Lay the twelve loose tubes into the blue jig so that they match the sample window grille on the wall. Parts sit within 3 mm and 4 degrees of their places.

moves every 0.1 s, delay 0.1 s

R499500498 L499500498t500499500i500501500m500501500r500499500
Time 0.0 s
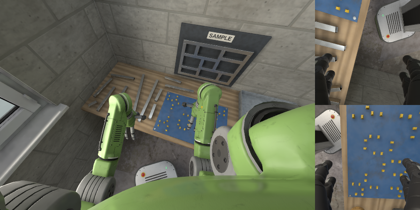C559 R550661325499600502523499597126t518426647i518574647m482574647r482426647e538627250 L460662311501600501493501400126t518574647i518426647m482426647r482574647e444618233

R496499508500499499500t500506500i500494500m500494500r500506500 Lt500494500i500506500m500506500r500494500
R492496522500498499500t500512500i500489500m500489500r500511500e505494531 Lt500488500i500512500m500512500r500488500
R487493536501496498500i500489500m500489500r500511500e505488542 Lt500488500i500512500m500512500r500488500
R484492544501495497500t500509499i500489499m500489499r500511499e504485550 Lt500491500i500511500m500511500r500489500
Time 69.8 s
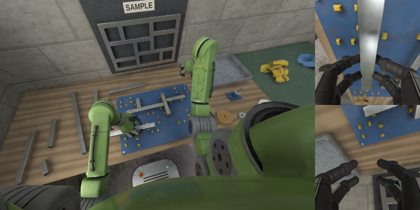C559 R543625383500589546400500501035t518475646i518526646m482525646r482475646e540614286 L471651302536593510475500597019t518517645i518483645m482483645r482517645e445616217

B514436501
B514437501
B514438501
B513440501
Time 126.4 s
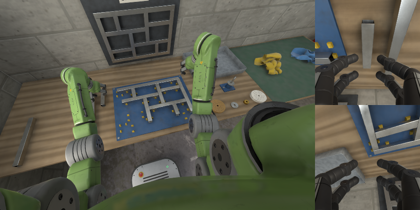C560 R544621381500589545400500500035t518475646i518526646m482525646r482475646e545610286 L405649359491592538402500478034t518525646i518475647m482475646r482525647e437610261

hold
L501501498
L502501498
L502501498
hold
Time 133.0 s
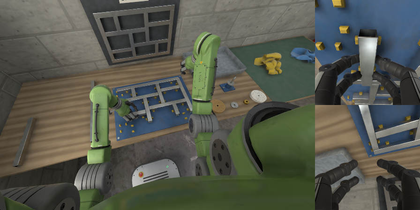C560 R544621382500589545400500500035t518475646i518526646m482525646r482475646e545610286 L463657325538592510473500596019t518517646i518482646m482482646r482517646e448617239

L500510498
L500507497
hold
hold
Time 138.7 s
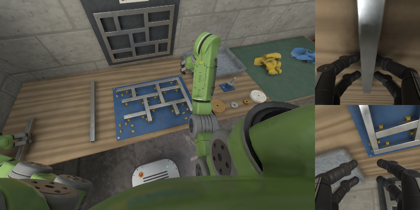C560 R544621382500589545400500500035t518475646i518526646m482525646r482475646e545610286 L315662286490592539403500474026t518520647i518478647m482480647r482520647e397610238

L502503498t501500500i500502500m500501500r500499500
Lt500492497i500513496m500515495r500487495
Lt500484493i500524490m500526488r500476489
L502502498t500482492i500526488m500528486r500473487
L502497498t500484493i500523490m500526488r500475489
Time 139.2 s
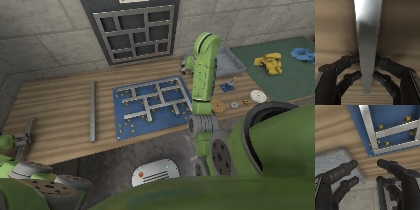C560 R544621382500589545400500500035t518475646i518526646m482525646r482475646e545610286 L315662286490592539403500474020t518517646i518481646m482482647r482518646e397610238

L502489498m500525489
L501474499500500500500t500486495i500519493m500522491r500479491
L504464500t500485493i500521491m500524489r500476489
L516469507t500486495i500519493m500522491r500479491e501492512
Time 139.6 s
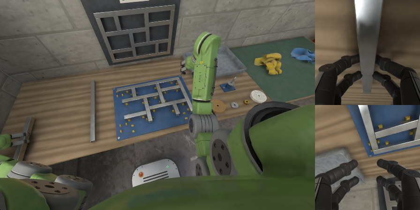C560 R544621382501589545400500500035t518475646i518526646m482525646r482475646e546610286 L315658286490592538403500474019t518517646i518482646m482482646r482518646e398608238

L529481516t500485493i500521491m500524489r500476489e511503515
L539490524t500484493i500523490m500525488r500475488
L543492529r500475489
L546495531m500526488
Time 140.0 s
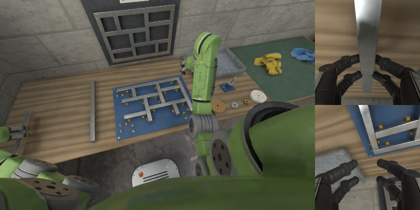C560 R544621382500589545400500500035t518475646i518526646m482525646r482475646e546610286 L325648293489592538403500474019t518517646i518482646m482482646r482518646e404608240

L546495531
L547495531
L547496531
L547496530
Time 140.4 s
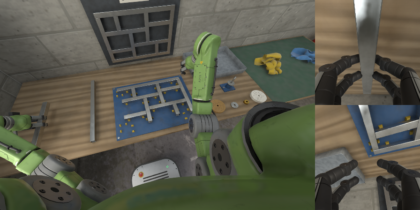C560 R544621381500589545400500500035t518475646i518526646m482525646r482475646e546610286 L343646306489592538403499474019t518517646i518482646m482482646r482517646e416611243

L547496529
L548497528501499500500
L548498527
L548498525
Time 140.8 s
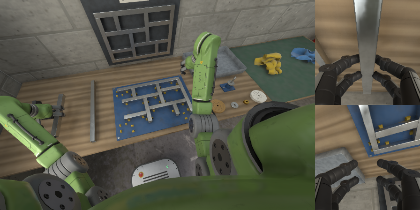C560 R544621381500589545400500500035t518475646i518526646m482525646r482475646e546610286 L362645320489592538404499473019t518517646i518482646m482482646r482517646e426613244

L549497525500500499500
L550499523500499499500
L550498521
L551500519
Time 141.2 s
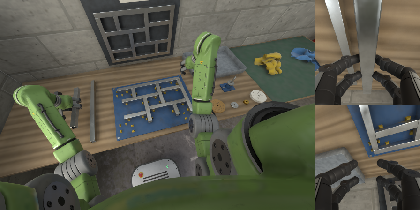C560 R544621381500589545400500500035t518475646i518526646m482525646r482475646e545610286 L382643332488592538404499472019t518517646i518482646m482482646r482517646e434613246

L552500517
L553502513501499499500
L554504510
L554506504
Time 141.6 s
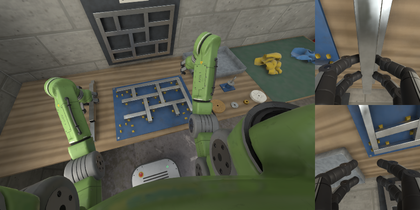C560 R544621381500589545400500500035t518475646i518526646m482525646r482475646e545610286 L403643340488592538404499471019t518517646i518482646m482482646r482517646e441614246

L554507499
L553509492500501500500
L549511486500502500500
L540512482
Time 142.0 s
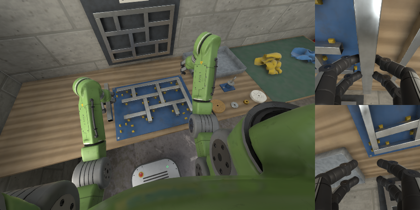C560 R544621381500589545400500500035t518475646i518526646m482525646r482475646e545610286 L426646341488592538404499471019t518517646i518482646m482482646r482517646e447615241

L530511482500502499500
L516507487
hold
hold
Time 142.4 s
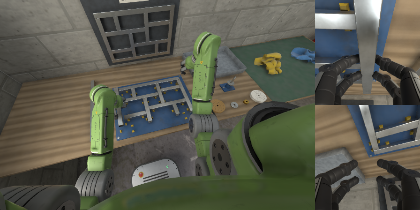C560 R544621382500589545400500500035t518475646i518526646m482525646r482475646e545610286 L439650336489591539404499473019t518517646i518482646m482482646r482517646e450617234

hold
hold
hold
L500509498
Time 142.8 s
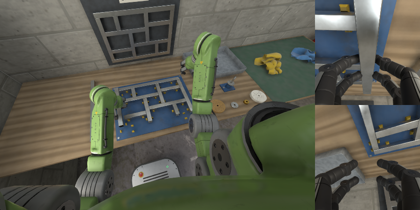C560 R544621382500589545400500500035t518475646i518526646m482525646r482475646e545610286 L439650336489592539404500473019t518517646i518482646m482482646r482517646e450617234

L500518498500501500500
L501519499
L502512500
L502508500
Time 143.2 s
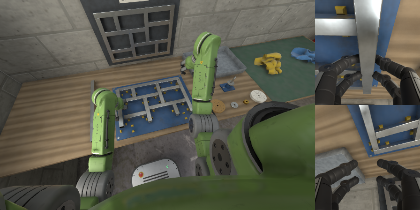C560 R544621382500589545400500500035t518475646i518526646m482525646r482475646e545610286 L439655336490592538403500474019t518517646i518482646m482482646r482517646e450619234

L502507499
L501508498
L501509498
L500506498
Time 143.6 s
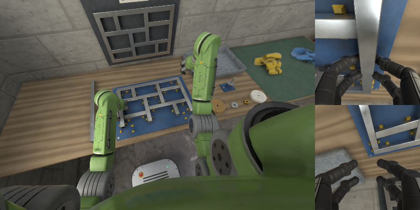C560 R544621382500589545400500500035t518475646i518526646m482525646r482475646e545610286 L440659337489592538403500474019t518517646i518482646m482482646r482517646e450620234

hold
hold
hold
L501502497t500492497i500512496m500514495r500487495
L501503497t500499500i500501500m500501500r500499500
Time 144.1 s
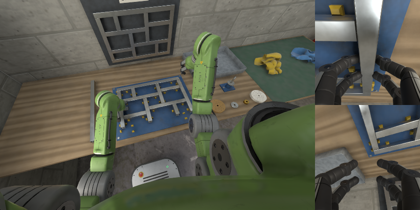C560 R544621382500589545400500500035t518475646i518526646m482525646r482475646e545610286 L440660337489592539403500474019t518517646i518482646m482482646r482518646e450620234

Lt500501500i500499500m500499500r500501500
Lt500501500i500498500m500498500r500501500
L500501498t500502500i500498500m500498500r500501500
L500497498t500502500i500497500m500498500r500502500
L500483498t500506500i500494500m500495500r500506500
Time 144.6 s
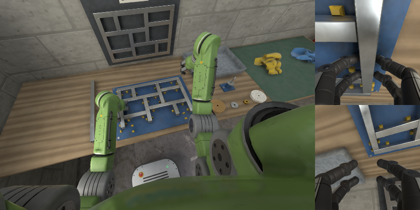C560 R544621382500589545400500500035t518475646i518526646m482525646r482475646e545610286 L440660337489592538403500474025t518520646i518479646m482480647r482520647e450620234

L498469498t500505500i500495500r500505500
L486471502500499500500i500497501
L472481506500498500500m500498500
L460488510500498500500
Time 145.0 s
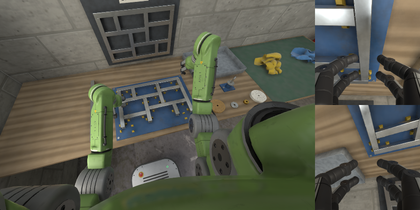C560 R544621382500589545400500500035t518475646i518526646m482525646r482475646e545610286 L436650339489592539404500473035t518525646i518474646m482475647r482525647e449617236

L452492512500498500500
L448497510
L447501505499500500500
L448505499
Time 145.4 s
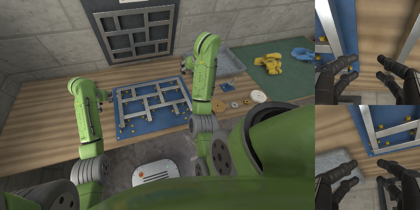C560 R544621382500589545400500500035t518475646i518526646m482525646r482475646e545610286 L415647343489592538404500471035t518525646i518475647m482475647r482525647e445614244

L450506493
L458507489
L469505488
L484504491
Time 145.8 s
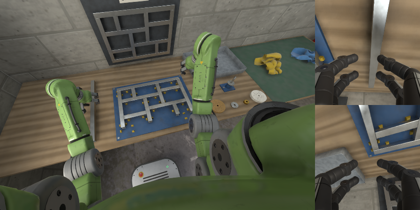C560 R544621381500589545400500500035t518475646i518526646m482525646r482475646e545610286 L396649341490592537404500472035t518525646i518475647m482475647r482525647e438614248

L495501495
hold
L501501498
L501504498
